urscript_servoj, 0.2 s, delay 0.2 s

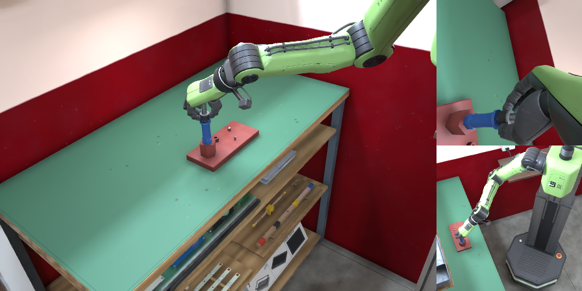R joints -9 38 105 -65 15, 435 -449 147, -6 -49 -87, 99 -14 1, 19, tips 15 30 124, 21 64 125, 4 64 125, -13 59 121. Torso joints 856. Base. Camera 469 439 680, -6 -81 -58, -99 11 -5
servoj([-0.1564, 0.6713, 1.8378, -1.1323, 0.2656])
rq_move(205)
set_thumb([0.015, 0.030, 0.124])
set_index([0.021, 0.064, 0.125])
set_middle([0.004, 0.064, 0.125])
set_ring([-0.013, 0.059, 0.121])
set_torso([0.856])
set_base([0.000, 0.000, 0.0000])

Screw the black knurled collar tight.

servoj([0.0093, 0.6233, 1.7480, -1.4976, 0.9425])
rq_move(245)
set_thumb([0.016, 0.047, 0.118])
set_index([0.020, 0.054, 0.122])
set_middle([0.005, 0.059, 0.123])
set_base([0.000, 0.000, 0.0004])
